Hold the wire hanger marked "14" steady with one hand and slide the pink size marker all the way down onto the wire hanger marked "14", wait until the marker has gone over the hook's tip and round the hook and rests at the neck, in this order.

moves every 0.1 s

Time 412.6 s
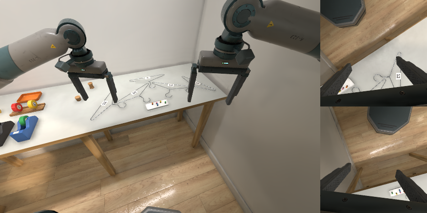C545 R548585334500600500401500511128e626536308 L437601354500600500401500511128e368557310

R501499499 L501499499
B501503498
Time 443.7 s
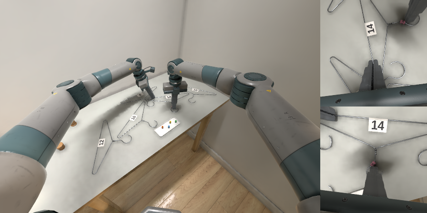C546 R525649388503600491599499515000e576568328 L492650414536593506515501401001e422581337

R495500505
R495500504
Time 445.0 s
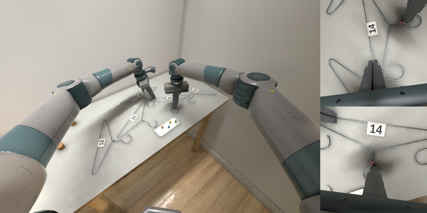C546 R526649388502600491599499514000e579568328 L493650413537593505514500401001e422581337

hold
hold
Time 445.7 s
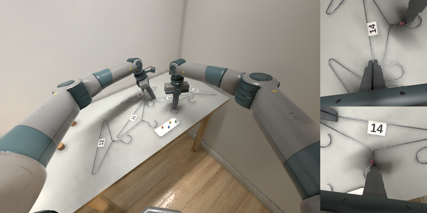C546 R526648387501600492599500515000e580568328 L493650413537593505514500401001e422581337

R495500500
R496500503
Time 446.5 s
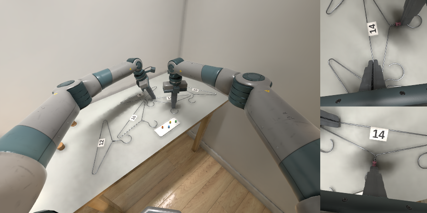C546 R524649390501600491599501515000e575568328 L493650413537593505514500401001e422581337

hold
hold
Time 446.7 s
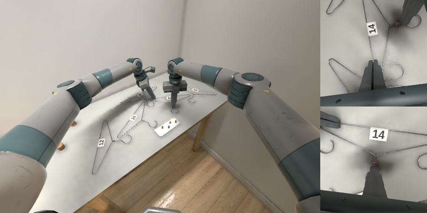C546 R524649390501600491599501515000e575568328 L493650413537593505514500401001e422581337

hold
hold
R501496495
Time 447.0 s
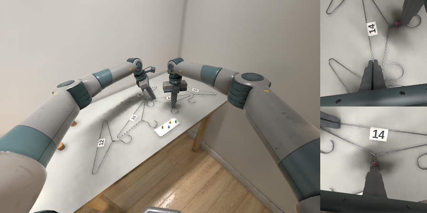C546 R524649390501600491599501515000e574568329 L493650413537593505514500401001e422581337

R502493492500500499500
R502486491
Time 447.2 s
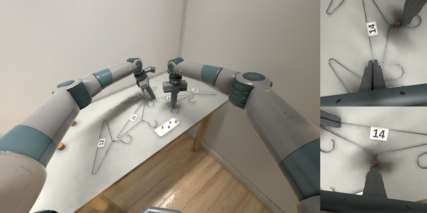C546 R524648389501600492599500515000e576568328 L493650413537593505514500401001e422581337

R502480492
R501476493
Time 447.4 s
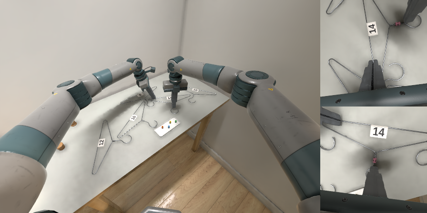C546 R524645388502600491599500515000e577566328 L493650413537593505514500401001e422581337

R501475494
R501482495
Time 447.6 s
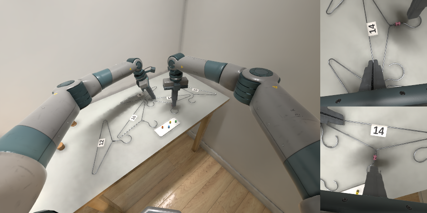C546 R524641387502600492599500515000e579563328 L493650413537593505514500401001e422581337

hold
hold
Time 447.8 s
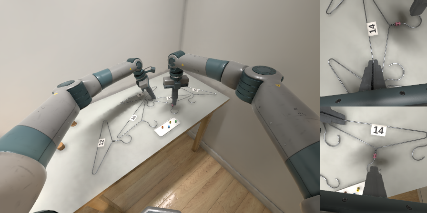C546 R524639387502600491599500515000e579562328 L493650413537593505514500401001e422581337

hold
R503492494500500500540 L500499499500500500515
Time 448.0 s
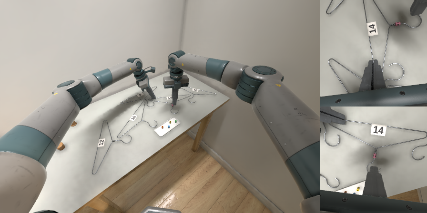C546 R524639387502600491599500515000e579562328 L493650413537593505514500401001e422581337

R505485489500500501540 L500498499
R508476484500500501540 L500494499
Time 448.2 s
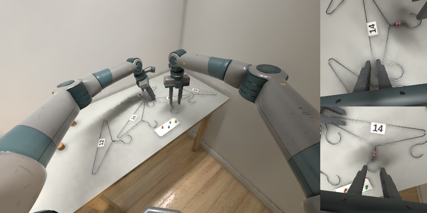C546 R525636385501600492599500515047e582561328 L493650413537593505514499401016e422581337

R508472481500500501533 L501487498
R509470479500500500500 L500476497
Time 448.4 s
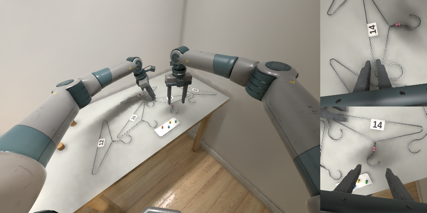C546 R526632382501600492599500515070e586558327 L493648413537593505514500401016e422581337

R509470478 L497467494
R509473480 L491462489
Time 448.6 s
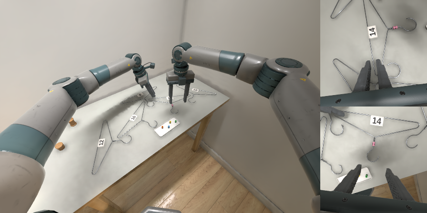C546 R528627379501600492599500515070e590555326 L493643412537593505514500401016e420578338

R508477483 L487461483
R505484489 L483462479
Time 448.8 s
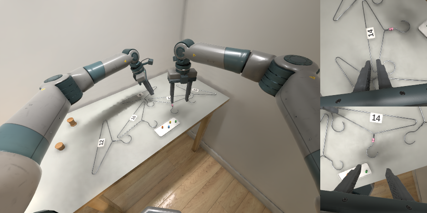C546 R529623376501600492599500515070e593553325 L491637410537593505514500401016e415575337

L482466477
L484471480
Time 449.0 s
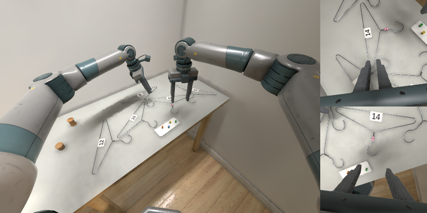C546 R530621375501600492599500515070e594552325 L487629406537593506514500401016e409573336

L488478483
L493486490
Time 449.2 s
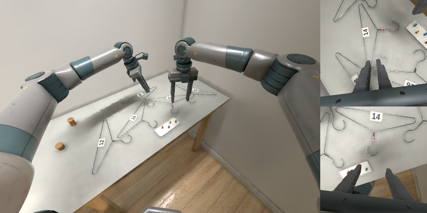C546 R530621375501600492599500515070e594552325 L485626404537593506514500401016e405571334

hold
L500497497
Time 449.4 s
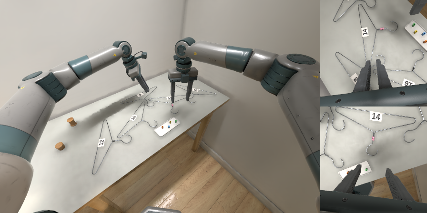C546 R530621375501600491599500515070e594552325 L484625403537593505514500401016e404570334

L501499498
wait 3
L502499499
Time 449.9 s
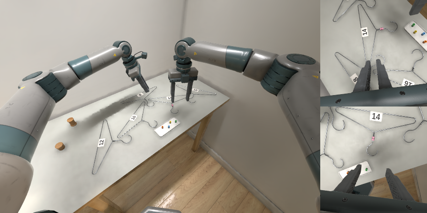C546 R530621375501600491599500515070e594552325 L484625402537593505514500401016e404570334

hold
hold
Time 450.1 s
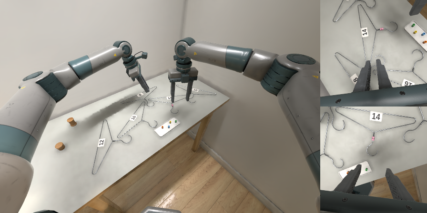C546 R530621375501600491599500515070e594552325 L485625402537593505514500401016e404570334

hold
hold
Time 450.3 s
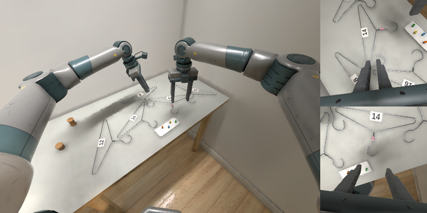C546 R530621375501600491599500515070e594552325 L485625402537593505514500401016e404570334

hold
hold
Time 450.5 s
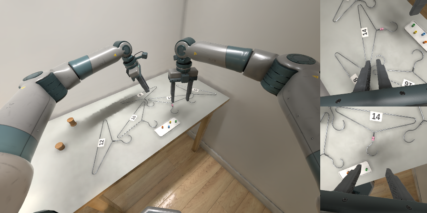C546 R530621375501600491599500515070e594552325 L485625402537593505514500401016e404570334

hold
hold
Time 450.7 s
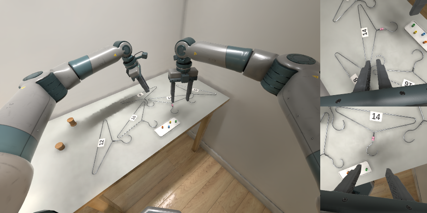C546 R530621375501600491599500515070e594552325 L485625402537593505514500401016e404570334

hold
hold
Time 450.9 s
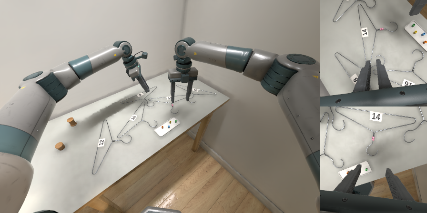C546 R530621375501600491599500515070e594552325 L485625402537593505514500401016e404570334

hold
hold
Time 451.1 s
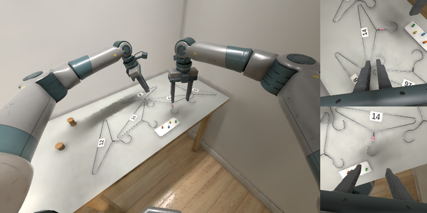C546 R530621375501600491599500515070e594552325 L485625402537593505514500401016e404570334

hold
hold
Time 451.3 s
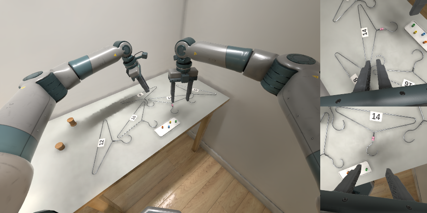C546 R530621375501600491599500515070e594552325 L485625402537593505514500401016e404570334

done
